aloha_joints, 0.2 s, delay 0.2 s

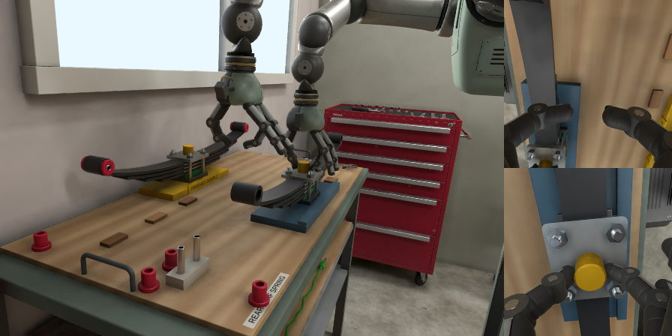R joints 97 -6 -111 90 -69 8 7, 432 94 119, -3 -1 -100, -100 1 3, 24, tips 0 -20 144, 23 78 145, 0 22 147, -23 78 145. L joints 112 51 -121 107 -74 9 -37, 508 314 190, 0 0 -100, 100 0 0, 25, tips 0 22 129, 23 -102 129, 0 -21 131, -23 -102 129. Torso joints 806. Base. Camera 183 967 343, 39 -88 -26, -91 -42 5
[1.963, 0.897, -2.116, 1.862, -1.284, 0.162, -0.645, 0.20, 0.000, 0.022, 0.129, 0.023, -0.102, 0.129, 0.000, -0.021, 0.131, -0.023, -0.102, 0.129, 1.688, -0.102, -1.934, 1.579, -1.199, 0.143, 0.124, 0.19, 0.000, -0.020, 0.144, 0.023, 0.078, 0.145, 0.000, 0.022, 0.147, -0.023, 0.078, 0.145, 0.806, 0.000, 0.000, 0.000]

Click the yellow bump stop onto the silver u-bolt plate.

[1.962, 0.897, -2.117, 1.860, -1.283, 0.162, -0.647, 0.20, 0.000, 0.022, 0.129, 0.023, -0.102, 0.129, 0.000, -0.021, 0.130, -0.023, -0.102, 0.130, 1.692, -0.101, -1.932, 1.580, -1.202, 0.146, 0.123, 0.24, 0.000, -0.024, 0.144, 0.023, 0.078, 0.145, 0.000, 0.026, 0.147, -0.023, 0.078, 0.145, 0.807, 0.000, 0.000, 0.000]
